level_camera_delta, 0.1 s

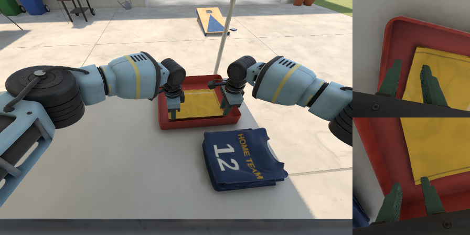R 218 463 435, -1 100 5, -10 -5 99, 30. L -14 462 413, 0 100 5, -11 -5 99, 30. Base. Head 0 50. Camera 530, 0 77 64, 100 0 0

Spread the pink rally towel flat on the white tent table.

R501472500503500501500 L499473500502500501500 B500500500
